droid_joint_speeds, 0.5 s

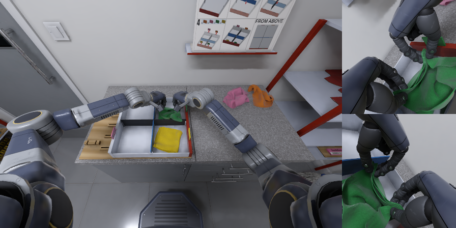R joints 27 45 -63 86 34 -59 9, 585 -37 91, 14 9 -99, 84 52 17, 2, tips 16 37 124, 24 54 125, 7 55 125, -10 43 56, -22 42 50. L joints 36 72 -97 86 49 -39 33, 585 55 91, 14 -9 -99, -83 53 -17, 0, tips 17 -39 123, 24 -55 125, 7 -53 125, -10 -43 56, -22 -41 51. Torso joints 651. Base. Head 0 52. Camera 110 0 635, 61 0 -79, 0 -100 0

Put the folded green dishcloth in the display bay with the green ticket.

[-0.02, 0.01, 0.01, -0.06, 0.01, 0.04, -0.02, 1.00, 0.000, 0.000, 0.000, 0.000, 0.000, 0.000, 0.000, 0.000, 0.000, 0.000, 0.000, 0.000, 0.000, 0.000, 0.000, -0.03, 0.00, -0.01, -0.06, 0.03, 0.04, -0.03, 1.00, 0.000, 0.000, 0.000, 0.000, 0.000, 0.000, 0.000, 0.000, 0.000, 0.000, 0.000, 0.000, 0.000, 0.000, 0.000, 0.000, 0.000, 0.000, 0.000, 0.00, 0.00]
